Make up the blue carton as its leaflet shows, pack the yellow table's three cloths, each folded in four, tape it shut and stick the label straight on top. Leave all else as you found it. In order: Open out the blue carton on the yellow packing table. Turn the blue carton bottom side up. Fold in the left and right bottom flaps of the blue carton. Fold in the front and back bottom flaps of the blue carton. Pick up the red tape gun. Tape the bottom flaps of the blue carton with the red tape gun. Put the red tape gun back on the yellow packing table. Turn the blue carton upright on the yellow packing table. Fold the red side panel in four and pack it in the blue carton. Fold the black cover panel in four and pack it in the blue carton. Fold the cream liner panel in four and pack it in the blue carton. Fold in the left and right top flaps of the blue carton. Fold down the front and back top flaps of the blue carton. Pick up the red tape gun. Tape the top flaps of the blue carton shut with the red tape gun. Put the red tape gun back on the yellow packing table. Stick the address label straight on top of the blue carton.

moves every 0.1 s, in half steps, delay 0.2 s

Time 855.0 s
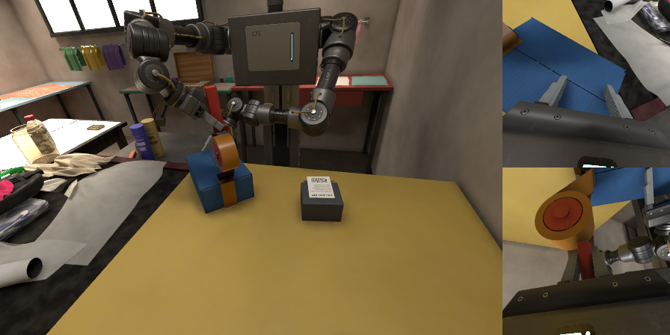C533 R472568411565574519460512591022e414505462 L449614452443562446431500573070e550583448

R491512513498500499500
R490510515498500499500
R491510513497500500500
R490510515496500499500
R490510515
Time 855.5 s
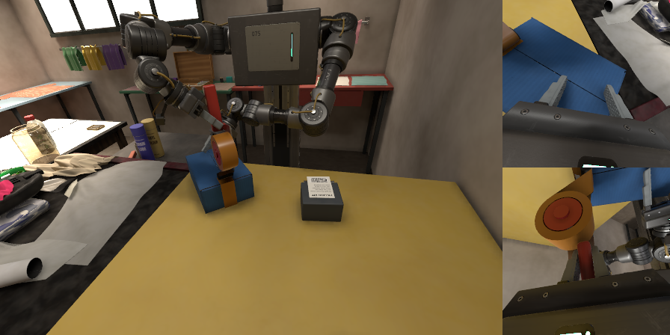C533 R471568414566573517460515591022e408506466 L449614452443562446431500572070e550583448

R488510516498500499500
R490510515498500499500
R490510515498500499500
R490512515498500499500
R491512516498500499500
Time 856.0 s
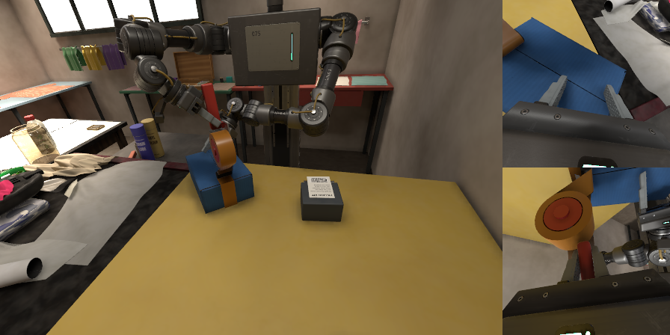C533 R469568418567573514461520590022e401508470 L449614452443562446431500572070e550583448

R490512517498500499500
R490512517498500499500
R488512516498500499500
R488512516500500500500
R490512517500500500500
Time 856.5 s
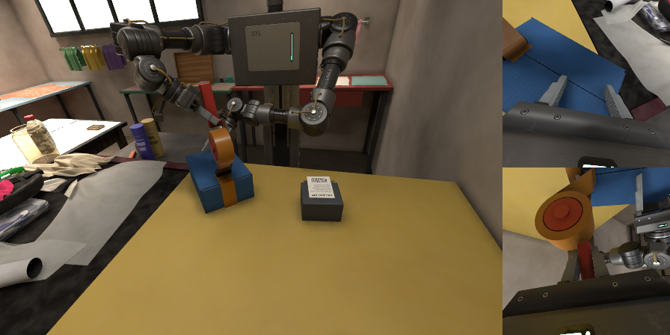C533 R467568422569572510461525589022e395510476 L449614452443562446431500572070e550583448

R490512517500500500500
R490512517500500500500
R490512517500500500500
R489512519500500500500
R489512519500500500500
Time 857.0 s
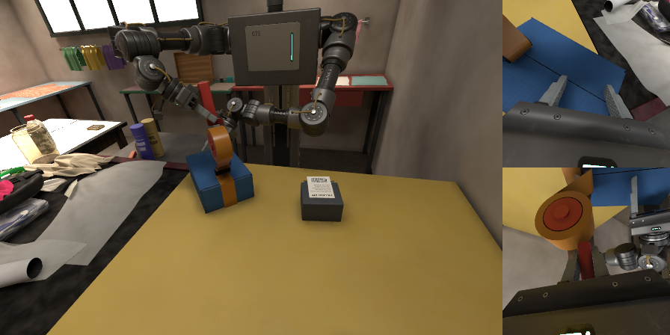C533 R466568426570571507462529588022e390512481 L449614452443562446431500572070e550583448

R489512519500500500500
R489512519500500500500
R489512519500500500500
R489512519500500500500
R490512517500500500500
